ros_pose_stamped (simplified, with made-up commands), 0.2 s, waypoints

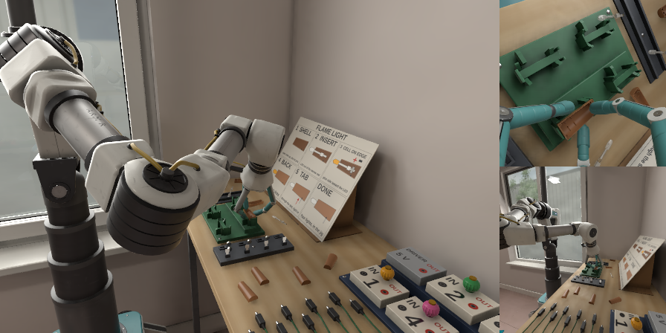R 474 -115 56, 5 51 -86, 85 43 30, 23, tips 0 -18 199, 14 8 198, -17 11 199. Base. Camera 169 -924 492, 34 88 -33, 93 -36 0
pose: {position: {x: 0.4739, y: -0.1154, z: 0.0558}, orientation: {x: -0.478, y: -0.837, z: -0.243, w: 0.111}}
gripper: {position: 0.0235}
thumb: {thumb_x: 0.0000, thumb_y: -0.0184, thumb_z: 0.1992}
index: {index_x: 0.0141, index_y: 0.0081, index_z: 0.1981}
middle: {middle_x: -0.0166, middle_y: 0.0106, middle_z: 0.1992}
base: {forward: 0.0000, left: 0.0000, turn_left: 0.000}

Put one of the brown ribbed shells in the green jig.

pose: {position: {x: 0.4744, y: -0.1151, z: 0.0557}, orientation: {x: -0.478, y: -0.837, z: -0.242, w: 0.111}}
gripper: {position: 0.0282}
thumb: {thumb_x: 0.0000, thumb_y: -0.0206, thumb_z: 0.1992}
index: {index_x: 0.0163, index_y: 0.0096, index_z: 0.1981}
middle: {middle_x: -0.0177, middle_y: 0.0109, middle_z: 0.1992}
base: {forward: 0.0001, left: -0.0001, turn_left: 0.000}
